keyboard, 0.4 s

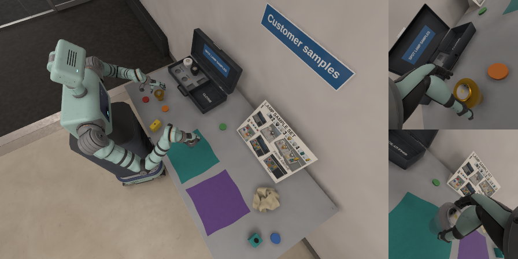R -36 1026 422, 0 100 0, 97 0 25, 63, tips 12 3 104, 17 78 105, 3 78 106. L -279 1103 846, 0 100 0, -95 0 -30, 81, tips 13 11 103, 18 -89 104, 3 -89 105. Base. Camera 1207, -1 90 44, 100 2 0

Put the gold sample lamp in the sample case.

R> x15 L> f33
